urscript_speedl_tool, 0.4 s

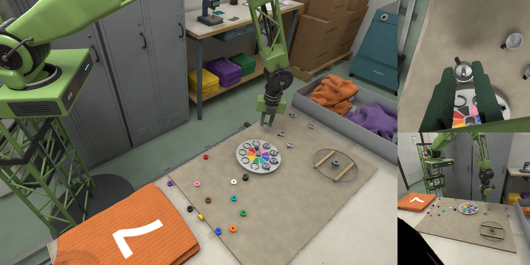R 283 680 768, 0 100 0, 98 0 -19, 23. Base. Camera 741, 0 68 73, 100 1 0

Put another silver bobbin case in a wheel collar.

speedl(in_tool([-0.169, -0.065, -0.005, 0.00, -0.01, 0.12]), a=5)
rq_move(211)
set_base([0.000, 0.000, 0.000])
